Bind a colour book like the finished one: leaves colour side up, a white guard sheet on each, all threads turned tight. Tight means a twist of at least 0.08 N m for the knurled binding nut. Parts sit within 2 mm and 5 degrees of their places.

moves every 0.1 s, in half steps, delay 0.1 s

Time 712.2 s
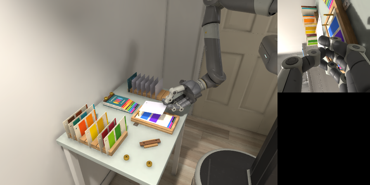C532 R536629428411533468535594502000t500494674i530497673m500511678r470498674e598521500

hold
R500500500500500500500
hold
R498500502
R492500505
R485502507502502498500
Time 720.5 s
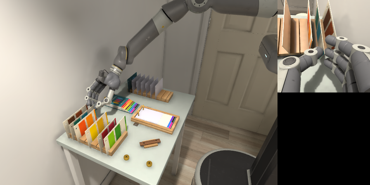C532 R448626425447569450422483560000t500488676i530510679m500510679r470510679e560516447

Rt500508496i500496498m500495498r500495498
Rt500516492i500493497m500491496r500492497
Rt500520490i500490496m500488495r500490496
Rm500487494
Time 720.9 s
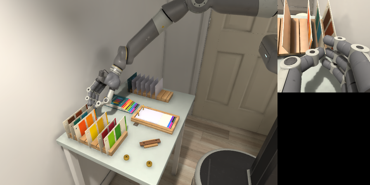C532 R448626425447569450422483560000t500492674i530504676m500511678r470503676e560516447

R500498500i500494498m500484494r500495498
R500494500t500515492m500482493r500497499
R500486502
R500476502
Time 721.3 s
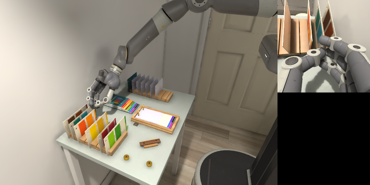C532 R448624425447569450422483560000t500493674i530498674m500512679r470498674e561515447

R500466500
R500452500
R502442502498502500500
R509442509492508501500
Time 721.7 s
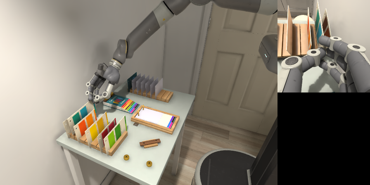C532 R448616425447569450422483560000t500493674i530498674m500512679r470498673e561509447

R518450519482514502500
R530460525472522500500e528458548
R543468530464528497500e536464561
R554480525459530494500
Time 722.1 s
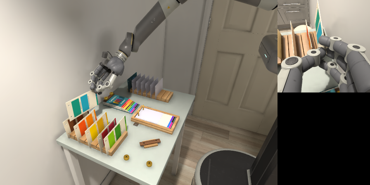C532 R454605431438559448434496575000t500493674i530498674m500512679r470498673e568497457

R562490521459528492500t500515493m500481492
R567502512459526492500
R571512506457526490500
R576518501457524486500
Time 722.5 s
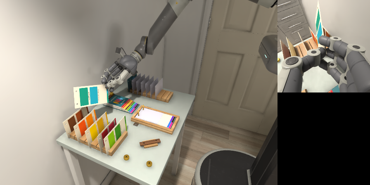C532 R469604434430546446452526584000t500494674i530498674m500512679r470498673e577494472

R580524499459522486500
R582528495461522485500i500499500m500480492r500499500
R584530493460522483500
R583528491460522483500
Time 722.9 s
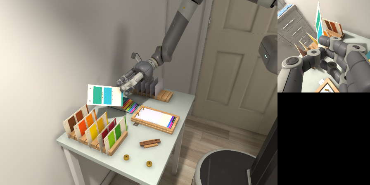C532 R487610433425538446472556578000t500494674i530497674m500512679r470497674e584497482

R585530486460522483500
R587532484460522483500m500479492
R587532484462522483500
R587530484462522483500
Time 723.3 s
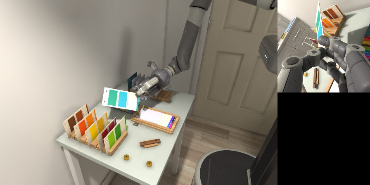C532 R503616430421533449491577563000t500494675i530497674m500512679r470497673e589502489

R589528482462522481500
R589526482464524481500i500499500m500479491r500499500e538548541
R587524482464526483500
R587522482464526483500
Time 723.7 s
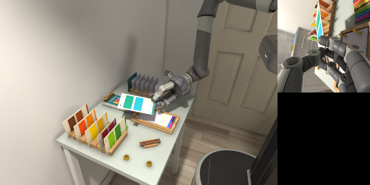C532 R525622426415531457515592535000t500493675i530496674m500512679r470496673e599514500

R583520483466526481500
R575514483468524483500
R563512488475522486500m500478491
R547514492481518490500e532542519
